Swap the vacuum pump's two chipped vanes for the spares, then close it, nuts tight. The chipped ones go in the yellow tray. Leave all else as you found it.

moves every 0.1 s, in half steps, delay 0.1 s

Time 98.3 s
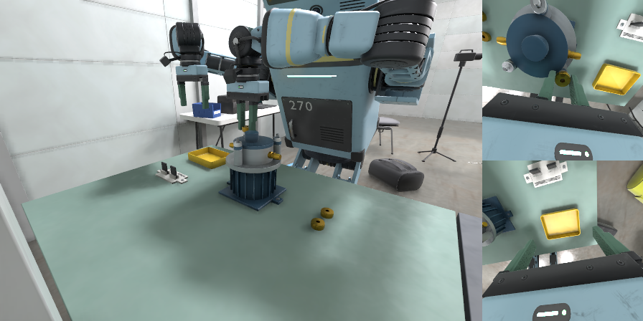C522 R460524447500600499424500565110e446482522 L505538404500600500409500541028e571483364

L502500501503388499500e504484502
L502500501503394499500
L502500501500422500500
L502500501500454500500
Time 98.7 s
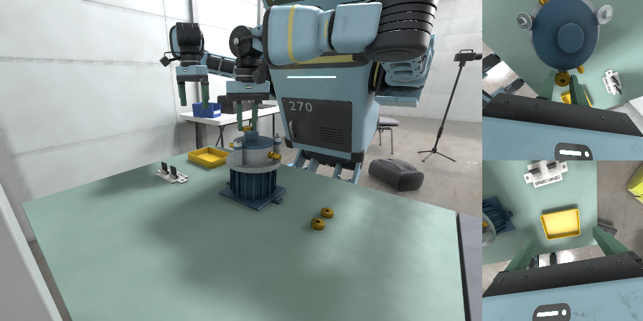C522 R460524447500600499424500565110e446483522 L505538404500600500405500470028e571481364

L502500501500478500500
hold
hold
L502500501500514500510
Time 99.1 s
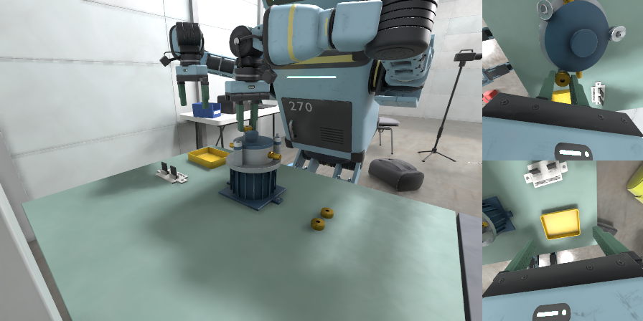C522 R460524447500600499424500565110e446483522 L505538404500600500408500460028e571480364

L502500501500534500509
L500500500500566500500e498508499
L500500500500596500500
L500500500500610500500e499512497
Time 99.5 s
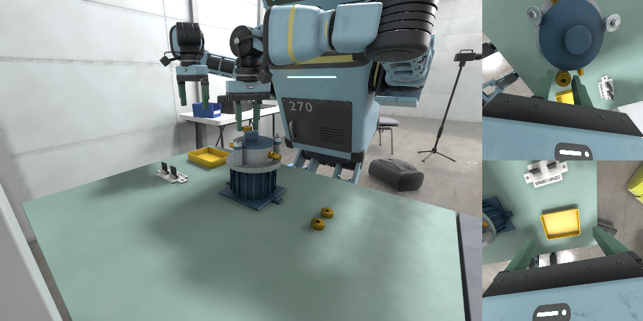C522 R461524447500600499424500565110e446483522 L506538404500600501400500494037e571482364

L500500500497612501500
L498500499497612501500
L500502500500612500500e498510499
L500500500500610500500
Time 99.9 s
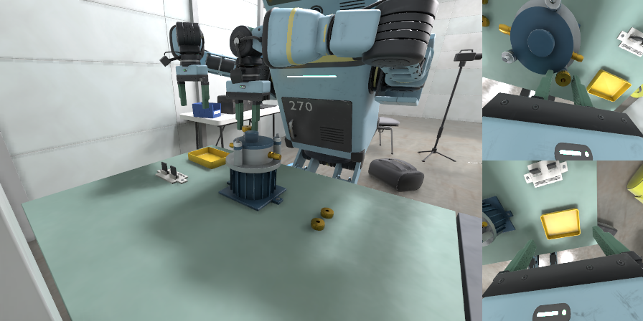C522 R461524447500600499424500565110e446482522 L506538404500600500429500570037e571485363

L500500500498610499500
L500500500498612499500
L500498500500612500500e501506498
L500500500500612500500
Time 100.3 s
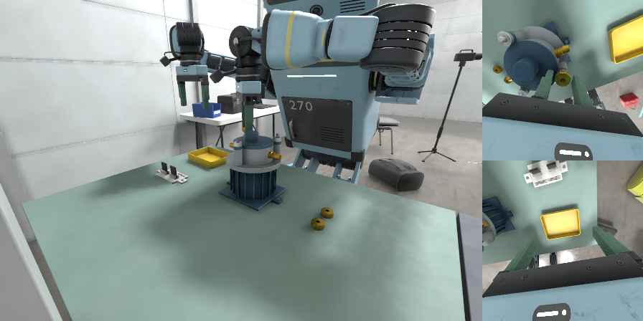C522 R460524447500600499424500565110e446482522 L506538404501600500514500599037e570487363

L500500500499612502500
L500500500499612502500e501508498
L500500500498612499500
L498500499498612499500
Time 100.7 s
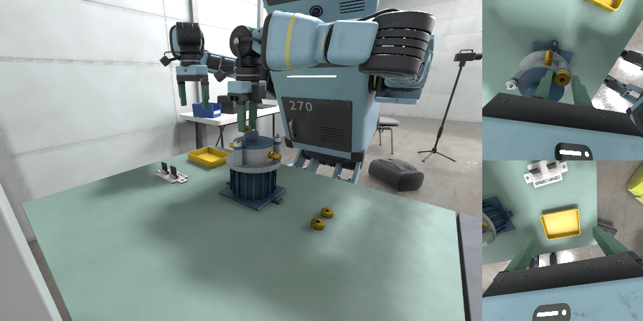C522 R460524447500600499424500565110e446482522 L506538404500600500577500564037e570489363

L500502500500612500500e501506498
L500500500499610502500
L500498500499610502500
L500500500500612500500e500504500
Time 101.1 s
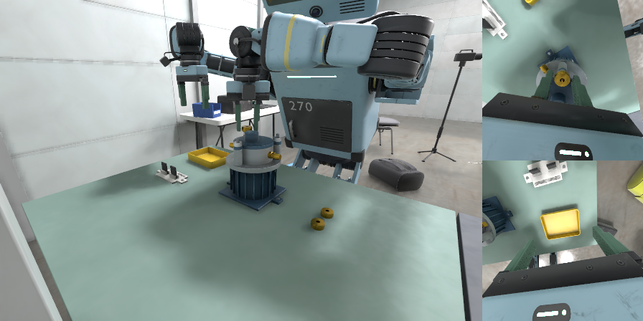C522 R460524447500600499424500565110e446482522 L505538404500600500599500487037e570491363

L500502500498612499500
L500500500497612501500
L500500500499612502500
L500500500500612500500e504502497
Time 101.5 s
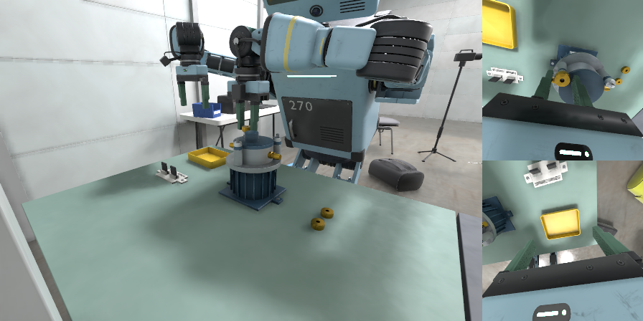C522 R460524447500600499424500565110e446482522 L505538404500600500557500418037e570492363

L500500500500606500500
L499498502500578500500
L500500500500544500485
L500500500500508500500
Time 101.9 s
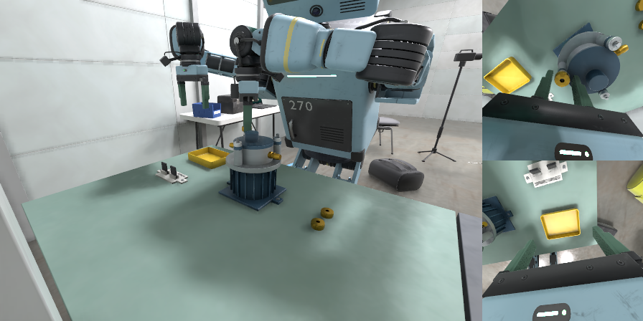C522 R460524447500600499424500565110e447482522 L505538404500600500492500400030e570493363

L500500500500476500500
L500500500500436500500
L500500500500406500500e500494500
L500500500500392500500
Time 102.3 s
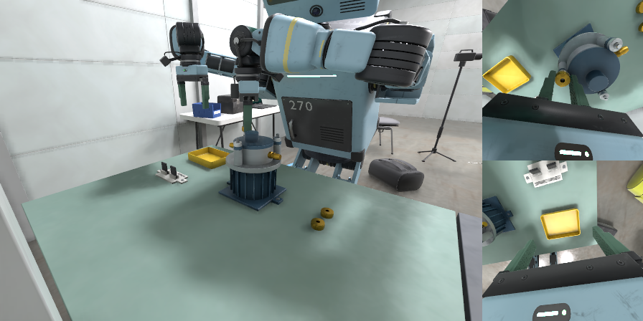C522 R460524447500600499424500565110e446482522 L505538404500600500523500403028e570492363

L500500500500388500500e503490499
L501500498500388500500
L501500498502388501500
L501500498503388499500e503490499
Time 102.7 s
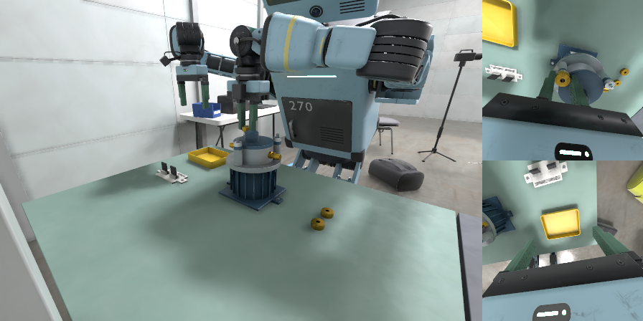C522 R460524447500600499424500565110e446482522 L505537404500600499592500460028e570491363

L501500498503388499500
L501500498500388500500
L501500498500388500500
L501500498501388498500e503492499
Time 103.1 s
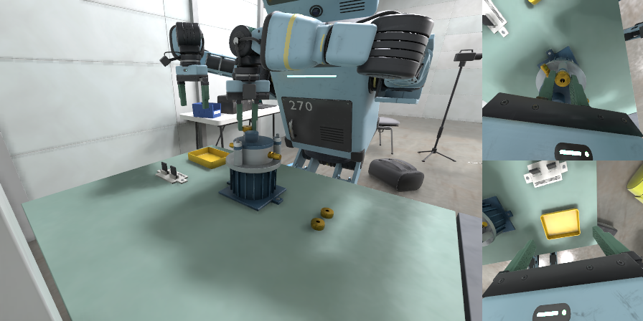C522 R460524447500600499424500565110e446482522 L505537404500600500595500531028e570490363

L501500498501388498500
L503500499500388500500
L503500499500388500500e505488498
L503500499503388499500
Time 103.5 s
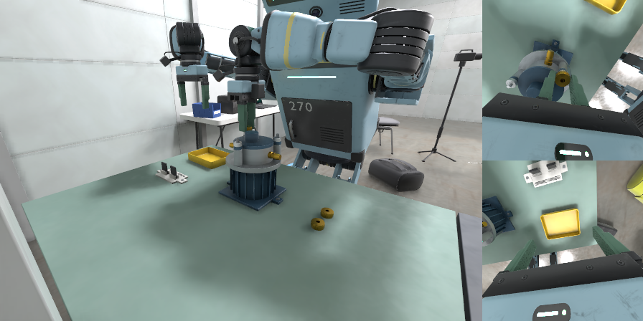C522 R460524447500600499424500565110e446482522 L505537404500600499531500595028e570487363

L503500499503388499500
L503500499503388499500e502486501
L502500501501388498500
L502500501503388499500
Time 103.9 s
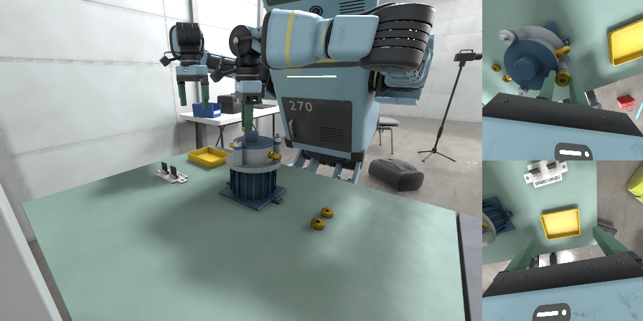C522 R460524447500600499424500565110e446482522 L505537404500600500450500587028e570485364

L502500501503388499500
L502500501503388499500e500490500
L502500501502390501500
L502500501502390501500e504482502
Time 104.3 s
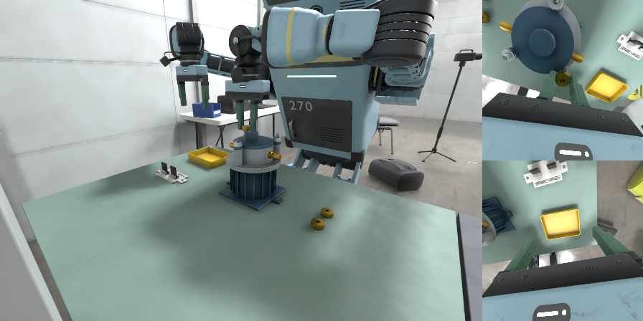C522 R460524447500600499424500565110e447482522 L505537404500600500402500522028e571483364

L502500501502394501500
L502500501500420500500
L502500501500452500500
L502500501502478501500
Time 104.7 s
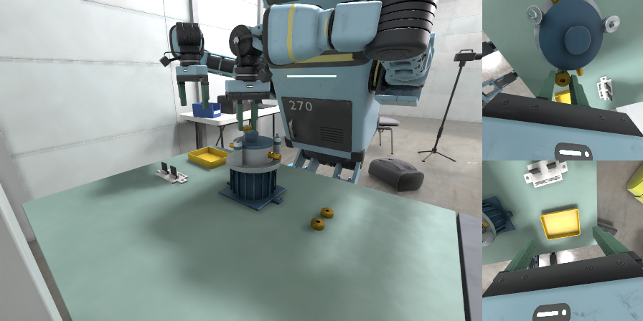C522 R460524447500600499424500565110e446482522 L505537404500600500407500464028e571480364

hold
hold
L502500501500514500510
L502500501500532500500
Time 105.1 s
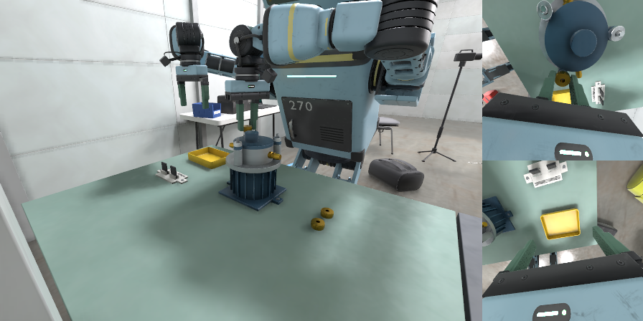C522 R460524447500600499424500565110e446482522 L505537404500600500408500461028e571480364

L500500500500566500500
L498500499500596500500e498510499
L498500499500610500500
L500500500499612502500
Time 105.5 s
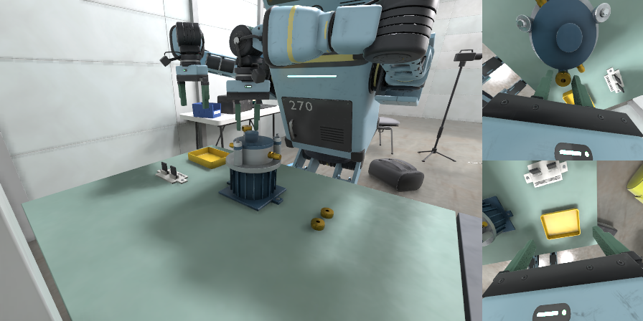C522 R460524447500600499424500565110e446482522 L505537404500600500403500526038e571483364

L500500500499612502500e498508499
L500500500498610499500
L500500500498610499500
L500502500500612500500e498510499
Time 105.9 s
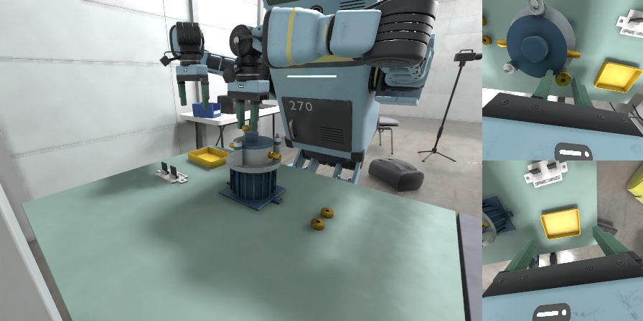C522 R460524447500600499424500565110e446482522 L505537404500600500453500588038e570486363

L500500500500612500500
L500498500499612502500
L500500500499612502500
L500502500498612499500e497508501
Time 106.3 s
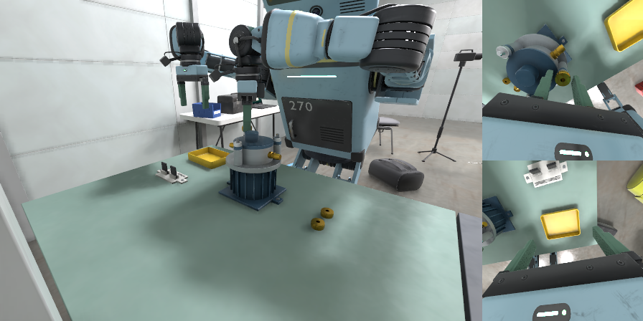C522 R460524447500600499424500565110e446482522 L505537404500600500525500597038e570488363

L500500500498612499500
L500498500498610499500e500502500
L500500500499610502500
L500500500499612502500
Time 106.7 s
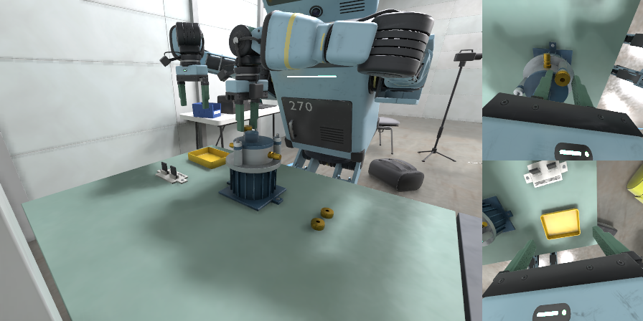C522 R460524447500600499424500565110e446482522 L506537404500600500588500547038e570489363

L500500500500612500500e500504500
L500500500498612499500
L500500500497612501500
L500502500500612500500
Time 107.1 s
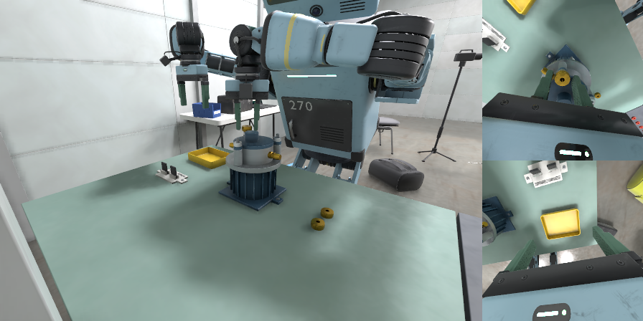C522 R460524447500600499424500565110e447482522 L506537404500600500590500457038e570491363

L500500500500610500500e497504501
L500500500499610502500
L500500500499612502500
L500500500498606499500e500504500
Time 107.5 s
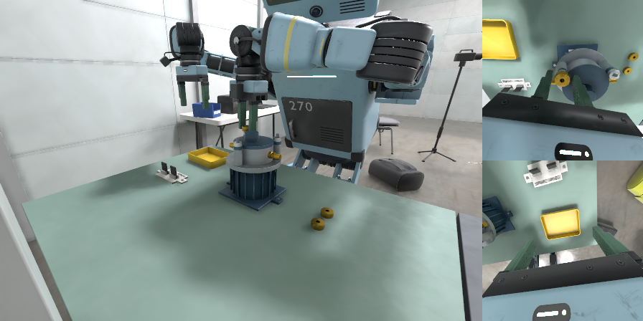C522 R460524447500600499424500565110e446482522 L506537404499600500539500408038e570493363

L500500500498578499500
L500500500500546500484
L500500500500508500500
L500500500500476500500
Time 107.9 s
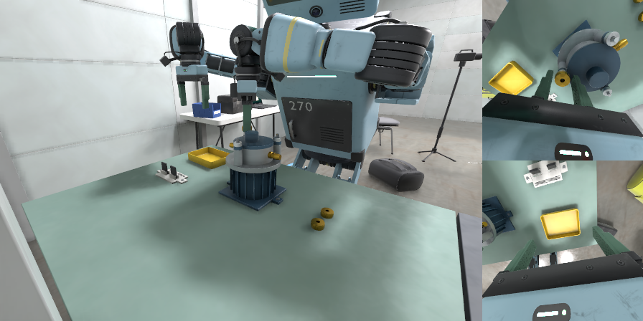C522 R460524447500600499424500565110e446482522 L506537404500600500491500400028e570493363

L500500500500436500500e503492499
L500500500500404500500
L500500500502390501500
L500500500502388501500e503490499
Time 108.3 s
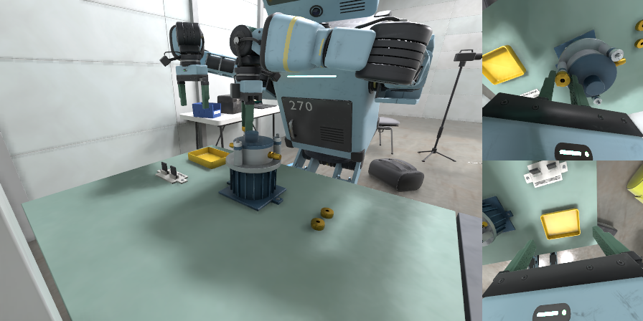C522 R460524447500600499424500565110e446482522 L505537404500600500543500410028e570492363

L500500500502388501500
L501500498502388501500
L501500498503390499500
L501500498502388501500e500494500
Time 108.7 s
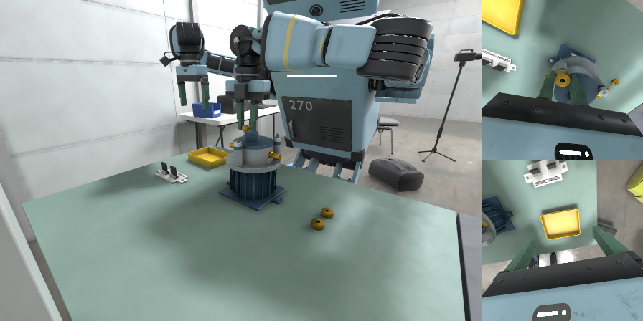C522 R460524447500600499424500565110e446482522 L505537404500600500598500480028e570491363

L501500498502388501500
L501500498500388500500
L501500498500388500500e502486501
L501500498503388499500
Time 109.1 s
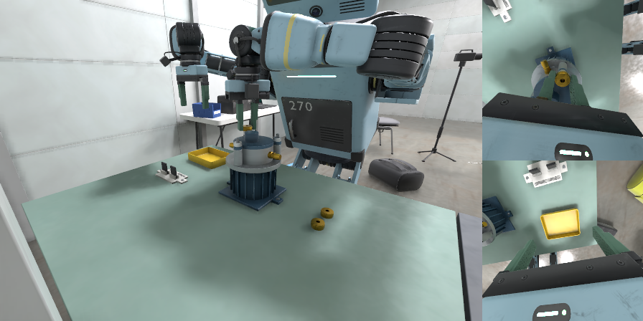C522 R460524447500600499424500565110e447482522 L505537404500600499580500559028e570489363

L503500499503388499500
L503500499500388500500
L503500499501388498500e502486501
L503500499503388499500
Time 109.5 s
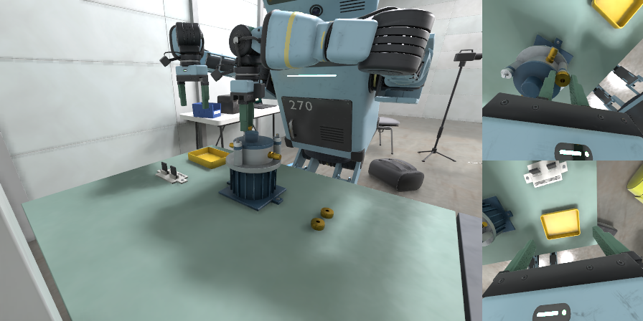C522 R460524447500600499424500565110e446482522 L505537404500600500510500599028e570487363

L503500499503388499500
L502500501503388499500
L502500501503388499500e502486501
L502500501503390499500
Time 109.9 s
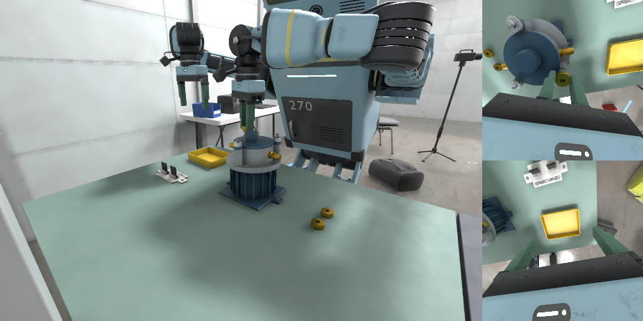C522 R460524447500600499424500565110e446482522 L505537404500600500433500574028e570485364

L502500501502390501500
L502500501502388501500e504488500
L502500501502388501500
L502500501502394501500
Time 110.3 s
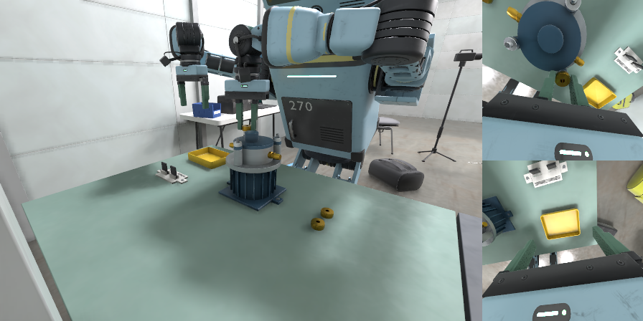C522 R460524447500600499424500565110e446482522 L505537404500600500401500511028e571482364

L502500501502420501500e504488500
L502500501502452501500
L502500501500478500500
hold
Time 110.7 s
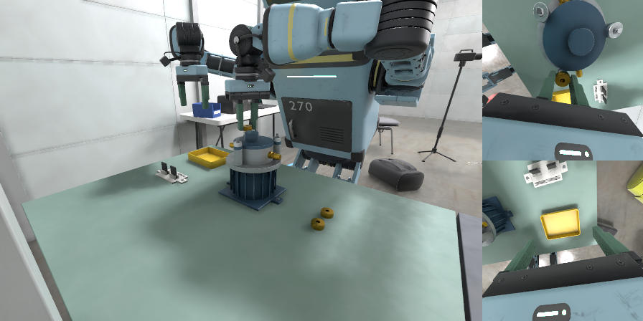C522 R460524447500600499424500565110e446482522 L505537404500600500408500461028e571480364

hold
L502500501500514500510
L502500501500534500500
L500500500500566500500
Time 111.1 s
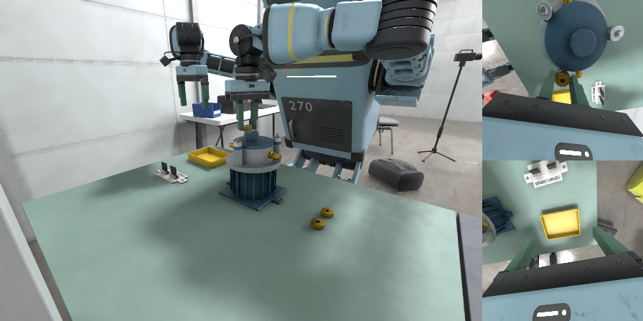C522 R460524447500600499424500565110e446482522 L506537404500600500404500471038e571481364

L500500500500596500500e498508499
L498500499500610500500
L500500500499610502500
L500500500500610500500
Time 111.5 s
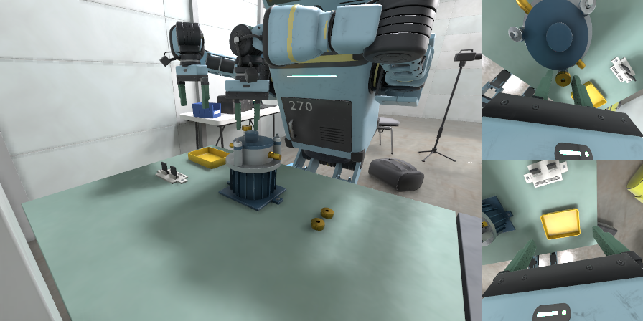C522 R460524447500600499424500565110e446482522 L505537404500600500407500535038e571484363

L500500500498612499500e497506501
L500500500497612501500
L499500502499612502500
L500500500500612500500
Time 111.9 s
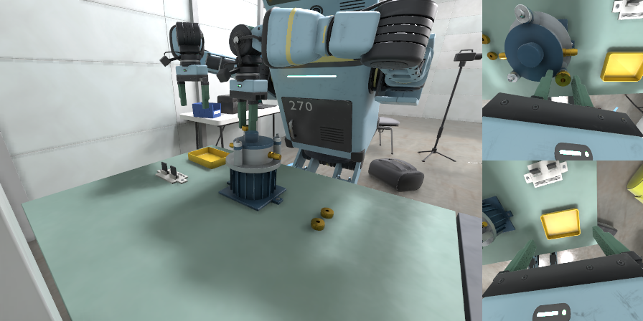C522 R460524447500600499424500565110e446482522 L506537404500600500463500593038e571486363

L500500500498612499500e497508501
L500500500498612499500
L500500500500612500500e497506501
L500500500500612500500
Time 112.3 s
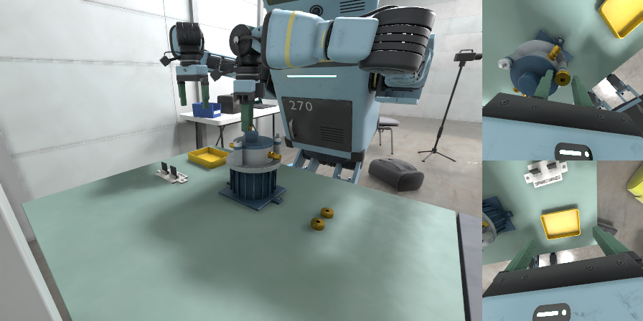C522 R460524447500600499424500565110e446482522 L506537404500600500544500590038e570488363

L500500500499610502500
L500500500497610501500e501506498
L500500500498612499500
L500500500498612499500e500502500
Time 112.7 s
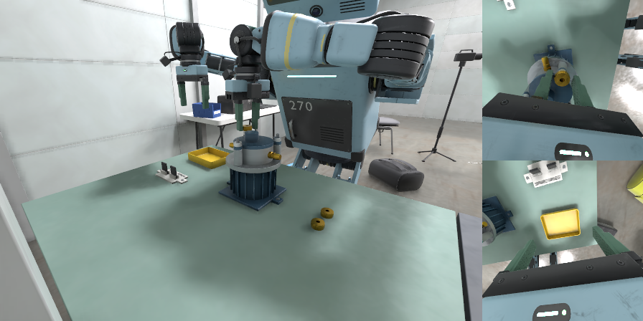C522 R460524447500600499424500565110e446483522 L506537404500600500596500528038e570490363

L498500499500612500500
L500500500500612500500
L500502500500612500500e501508498
L500500500499612502500
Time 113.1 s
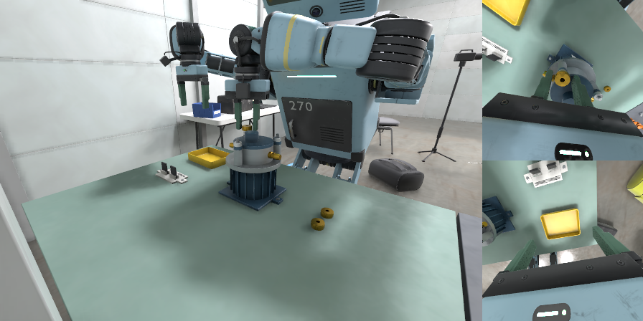C522 R460524447500600499424500565110e446482522 L506537404500600500585500448038e570491363

L500500500499612502500
L500500500499610502500e500502500
L500500500498606499500
L500500500498580499500
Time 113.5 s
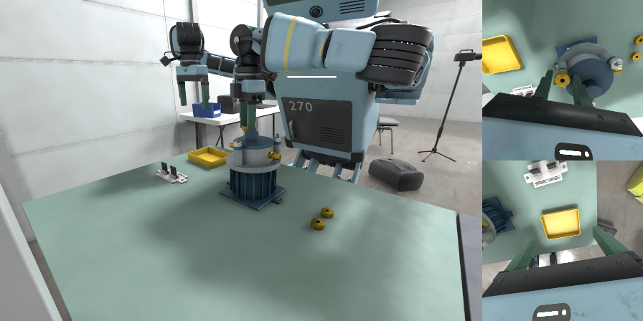C522 R460524447500600499424500565110e447482522 L506537404500600500520500402038e570492363

L500500500500546500484
L500498500500508500500
L500500500500474500500
L500500500500436500500e503490499
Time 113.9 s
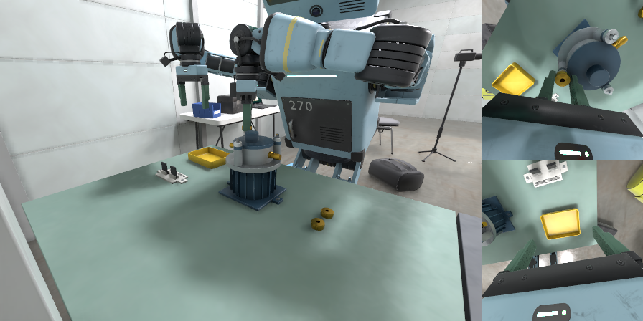C522 R460524447500600499424500565110e446482522 L505537404500600500495500400028e569493363

L500500500502404501500
L500500500502390501500
L500500500502388501500
L500500500502388501500e500494500
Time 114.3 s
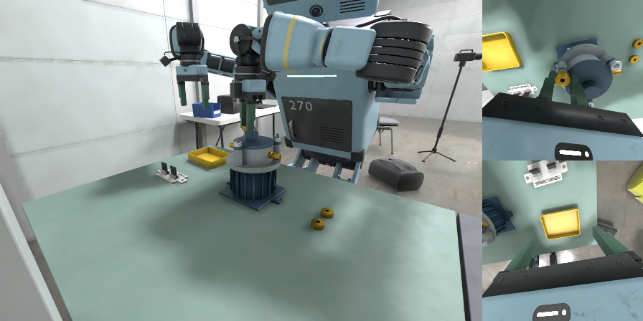C522 R460524447500600499424500565110e447482522 L505537404500600500560500420028e570492363

L501500498502388501500
L501500498502390501500
L501500498502390501500e503490499
L501500498502388501500
